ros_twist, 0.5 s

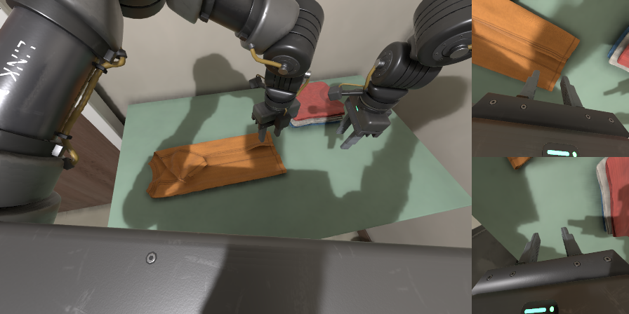R 435 -281 132, 0 0 -100, 100 0 0, 43. L 455 -80 106, 0 0 -100, 45 -89 0, 43. Base. Camera 118 3 529, 51 3 -86, 5 -100 0

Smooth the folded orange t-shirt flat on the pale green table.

right_twist: {linear: {x: 0.000, y: 0.000, z: 0.000}, angular: {x: 0.00, y: 0.00, z: 0.00}}
right_gripper: {position: 0.043}
left_twist: {linear: {x: 0.013, y: -0.051, z: -0.061}, angular: {x: 0.05, y: 0.02, z: -0.31}}
left_gripper: {position: 0.043}
cmd_vel: {linear: {x: 0.000, y: 0.000}, angular: {z: 0.000}}
